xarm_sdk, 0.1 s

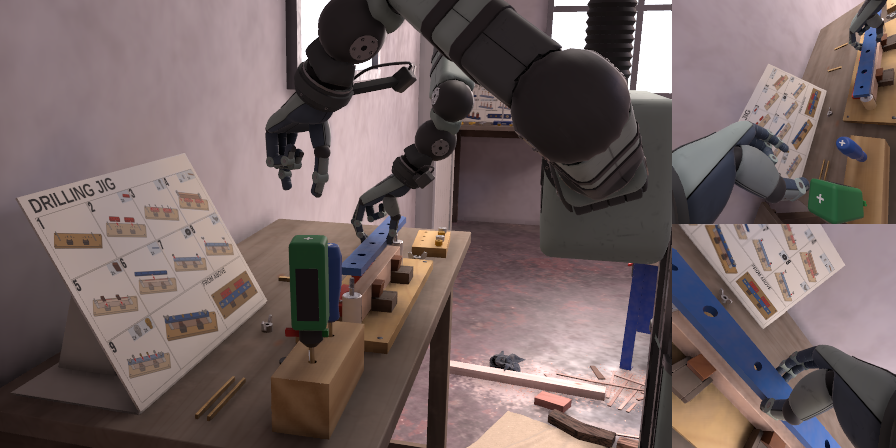R 405 -81 119, 1 -2 -100, 100 0 1, 30, tips 13 17 105, 20 60 105, 5 60 105, -8 36 47. L 409 321 284, 0 -1 -100, -86 51 -1, 26, tips 12 -13 104, 13 -66 105, 5 -36 62, -9 -34 55. Base. Camera 146 1099 432, 27 -94 -23, -96 -27 0
right.set_servo_cartesian([405.5, -81.5, 118.5, 179.7, 0.9, 89.9])
right.set_gripper_position(322)
right.move_thumb(12.6, 16.5, 104.5)
right.move_index(20.3, 59.5, 105.3)
right.move_middle(5.1, 59.7, 105.4)
right.move_ring(-8.2, 35.8, 47.3)
left.set_servo_cartesian([408.8, 320.9, 284.2, -179.6, -0.4, -120.9])
left.set_gripper_position(275)
left.move_thumb(12.4, -12.7, 104.2)
left.move_index(13.0, -66.5, 105.4)
left.move_middle(5.2, -36.2, 62.4)
left.move_ring(-8.6, -34.0, 55.3)
base.move(0.0, 0.0, 0.0)

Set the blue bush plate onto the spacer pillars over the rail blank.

right.set_servo_cartesian([405.8, -80.8, 117.1, 179.2, 0.9, 89.4])
right.set_gripper_position(161)
right.move_thumb(14.2, 40.4, 97.6)
right.move_index(19.0, 48.5, 102.3)
right.move_middle(4.7, 48.3, 101.5)
right.move_ring(-8.2, 35.0, 48.0)
left.set_servo_cartesian([408.6, 320.8, 284.3, -179.6, -0.3, -120.9])
left.move_thumb(12.1, -11.9, 104.6)
left.move_index(13.0, -66.5, 105.3)
left.move_middle(5.3, -36.2, 62.1)
left.move_ring(-8.5, -34.2, 55.3)
